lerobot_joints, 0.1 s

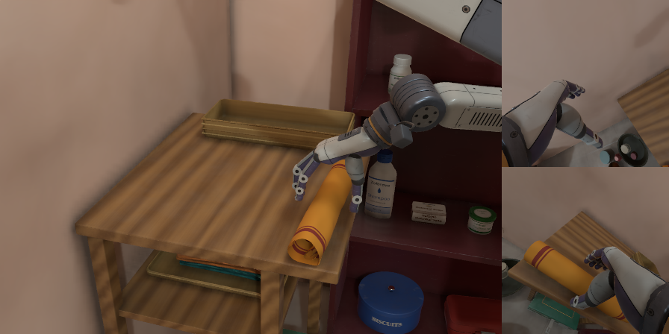R joints -26 39 -1 134 18 -57 30, 385 -265 48, 12 9 -99, 99 4 13, 80, tips 15 0 125, 21 94 126, 4 95 125, -13 95 121, -28 96 107. L joints 109 -6 -69 56 62 -98 57, 619 -104 502, 0 0 -100, -100 0 0, 96, tips 15 12 123, 21 -106 124, 4 -106 125, -13 -107 122, -28 -104 102. Torso joints 718. Camera 270 531 538, 27 -84 -47, -95 -30 -1
{"right_j1.pos": -26.4, "right_j2.pos": 39.0, "right_j3.pos": -1.4, "right_j4.pos": 134.3, "right_j5.pos": 18.3, "right_j6.pos": -57.2, "right_j7.pos": 29.7, "right_grip.pos": 83, "right_thumb_x.pos": 15.2, "right_thumb_y.pos": -0.4, "right_thumb_z.pos": 124.9, "right_index_x.pos": 20.9, "right_index_y.pos": 94.4, "right_index_z.pos": 125.6, "right_middle_x.pos": 3.6, "right_middle_y.pos": 94.5, "right_middle_z.pos": 125.2, "right_ring_x.pos": -12.6, "right_ring_y.pos": 95.3, "right_ring_z.pos": 121.4, "right_little_x.pos": -27.9, "right_little_y.pos": 96.1, "right_little_z.pos": 106.6, "left_j1.pos": 109.3, "left_j2.pos": -6.3, "left_j3.pos": -69.1, "left_j4.pos": 56.0, "left_j5.pos": 62.4, "left_j6.pos": -98.0, "left_j7.pos": 57.1, "left_grip.pos": 100, "left_thumb_x.pos": 15.1, "left_thumb_y.pos": 12.0, "left_thumb_z.pos": 123.1, "left_index_x.pos": 21.1, "left_index_y.pos": -105.7, "left_index_z.pos": 124.2, "left_middle_x.pos": 4.0, "left_middle_y.pos": -106.2, "left_middle_z.pos": 125.3, "left_ring_x.pos": -12.5, "left_ring_y.pos": -106.9, "left_ring_z.pos": 121.5, "left_little_x.pos": -28.1, "left_little_y.pos": -104.4, "left_little_z.pos": 102.2, "t1.pos": 718.4}

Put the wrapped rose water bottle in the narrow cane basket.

{"right_j1.pos": -26.3, "right_j2.pos": 37.8, "right_j3.pos": -3.0, "right_j4.pos": 130.7, "right_j5.pos": 17.4, "right_j6.pos": -53.8, "right_j7.pos": 28.6, "right_grip.pos": 78, "right_thumb_x.pos": 15.2, "right_thumb_y.pos": 7.6, "right_thumb_z.pos": 124.9, "right_index_x.pos": 20.9, "right_index_y.pos": 90.4, "right_index_z.pos": 125.6, "right_middle_x.pos": 3.7, "right_middle_y.pos": 91.5, "right_middle_z.pos": 125.2, "right_ring_x.pos": -12.6, "right_ring_y.pos": 94.6, "right_ring_z.pos": 121.3, "right_little_x.pos": -28.2, "right_little_y.pos": 96.4, "right_little_z.pos": 106.9, "left_j1.pos": 109.3, "left_j2.pos": -6.3, "left_j3.pos": -69.1, "left_j4.pos": 56.0, "left_j5.pos": 62.5, "left_j6.pos": -98.0, "left_j7.pos": 57.1, "left_grip.pos": 100, "left_thumb_x.pos": 15.1, "left_thumb_y.pos": 12.0, "left_thumb_z.pos": 123.1, "left_index_x.pos": 21.1, "left_index_y.pos": -105.7, "left_index_z.pos": 124.2, "left_middle_x.pos": 4.0, "left_middle_y.pos": -106.2, "left_middle_z.pos": 125.3, "left_ring_x.pos": -12.5, "left_ring_y.pos": -106.9, "left_ring_z.pos": 121.5, "left_little_x.pos": -28.1, "left_little_y.pos": -104.4, "left_little_z.pos": 102.2, "t1.pos": 718.4}
